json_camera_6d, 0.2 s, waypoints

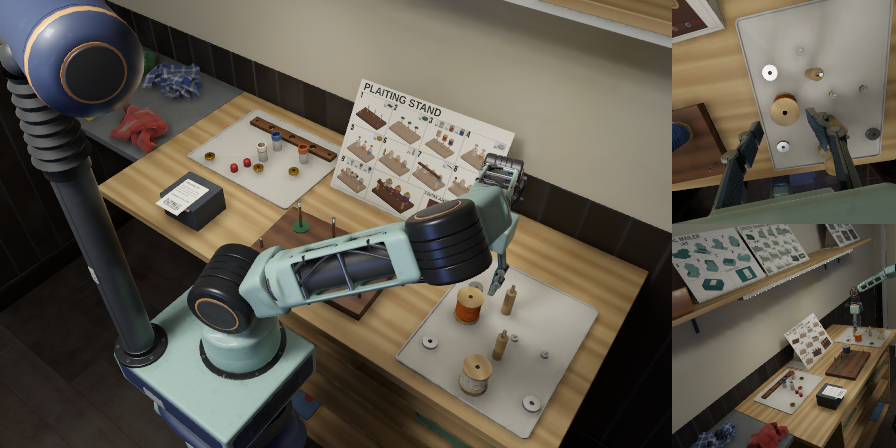R 289 111 1262, 0 71 71, 84 39 -38, 72. Base. Camera 1103, -1 -71 -71
{"arm": {"position": [0.289, 0.111, 1.262], "rotation": [0.544, -0.594, 0.593, 0.839, 0.385, -0.384], "gripper": 0.072}, "base": [0.000, 0.000, 0.000]}

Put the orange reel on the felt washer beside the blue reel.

{"arm": {"position": [0.289, 0.115, 1.267], "rotation": [0.554, -0.589, 0.588, 0.833, 0.387, -0.396], "gripper": 0.071}, "base": [-0.001, 0.000, 0.000]}
